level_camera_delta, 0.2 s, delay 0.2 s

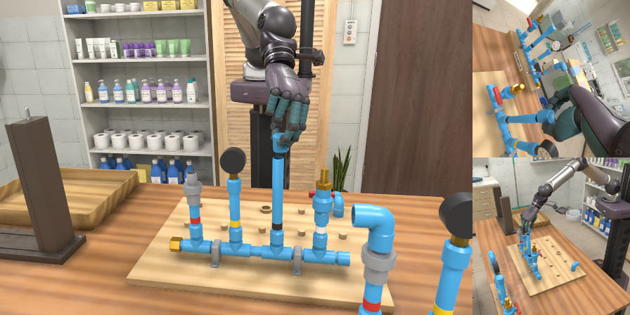R 80 190 616, -28 95 -12, 35 -1 -94, 23, tips 15 26 124, 24 64 125, 6 63 126, -10 43 56, -22 42 51. Base. Camera 1243, -1 35 94, 100 3 0

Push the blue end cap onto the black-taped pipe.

R497512499502500502485t500513497i499495499m500493497r500499500l501500500 B500500500
